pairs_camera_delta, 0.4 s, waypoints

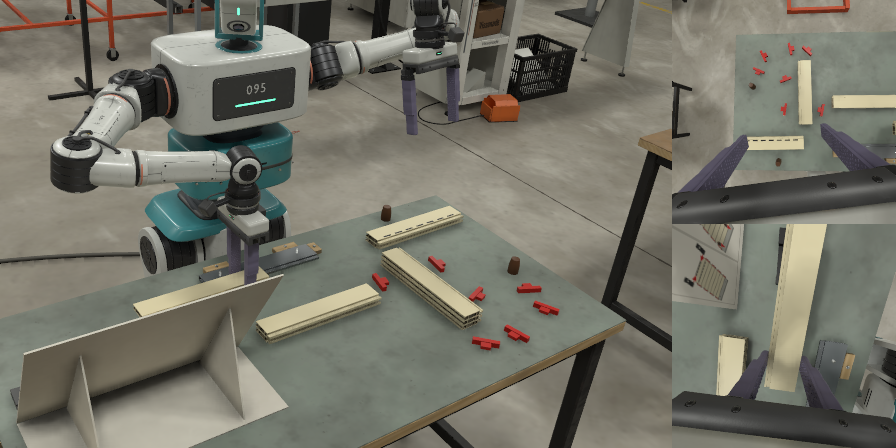R -193 111 1626, -6 86 50, -57 -44 69, 55. L 215 -225 1739, 8 94 34, -73 29 -62, 128. Base. Camera 1006, 8 -86 -50

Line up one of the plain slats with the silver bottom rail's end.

R: position x=-105 y=+13 z=-7 rotation rx=+0.2 ry=-0.4 rz=+0.8 grip=-12 | L: position x=+0 y=+0 z=+0 rotation rx=+0.0 ry=+0.0 rz=-0.1 | base forward=+0 left=+0 turn_left=+0.0
